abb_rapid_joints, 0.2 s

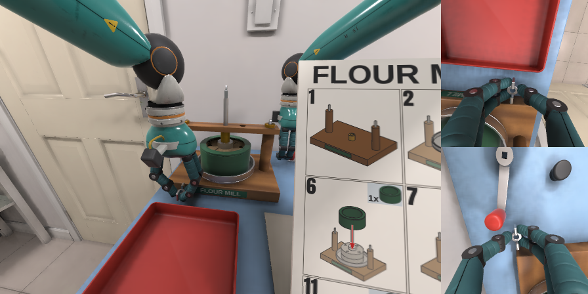R joints 101 57 -117 73 -65 59 52, 551 -317 857, 0 -2 -100, -90 43 -1, 7, tips 0 -12 145, 12 11 146, -12 13 147. L joints 108 28 -108 85 -74 58 142, 458 1 854, 0 -1 -100, 35 94 -1, 7, tips 0 12 145, 12 -11 146, -12 -12 146. Torso joints 478. Base. Head -14 24. Camera 198 -23 1066, 88 -23 -41, -25 -97 0
T_ROB_R: MoveAbsJ [101.1,56.8,-116.7,73.2,-65.3,58.5,52.4], vmax, fine, tool0;
T_ROB_R: g_MoveTo 7.0;
T_ROB_R: Set_thumb [0.0,-12.3,145.2];
T_ROB_R: Set_index [11.5,10.6,146.2];
T_ROB_R: Set_middle [-11.5,13.0,146.9];
T_ROB_L: MoveAbsJ [108.0,28.0,-108.2,85.5,-74.1,57.7,141.8], vmax, fine, tool0;
T_ROB_L: g_MoveTo 7.1;
T_ROB_L: Set_thumb [0.0,12.3,145.0];
T_ROB_L: Set_index [11.5,-11.4,145.9];
T_ROB_L: Set_middle [-11.5,-12.5,146.4];
Set_torso [477.8];
Set_base [0.0,0.0,0.0];
Set_head [-14.3,24.1];

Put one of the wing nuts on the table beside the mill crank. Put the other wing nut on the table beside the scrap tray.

T_ROB_R: MoveAbsJ [99.3,55.9,-116.8,72.5,-65.9,56.7,52.5], vmax, fine, tool0;
T_ROB_R: g_MoveTo 0.0;
T_ROB_R: Set_thumb [0.0,-0.5,140.3];
T_ROB_R: Set_index [11.5,2.1,143.0];
T_ROB_R: Set_middle [-11.5,1.5,142.7];
T_ROB_L: MoveAbsJ [106.4,26.9,-109.0,84.3,-75.1,56.5,142.3], vmax, fine, tool0;
T_ROB_L: g_MoveTo 0.0;
T_ROB_L: Set_thumb [0.0,0.7,139.3];
T_ROB_L: Set_index [11.5,-3.5,143.0];
T_ROB_L: Set_middle [-11.5,-1.8,141.9];
Set_base [0.1,-0.2,0.0];
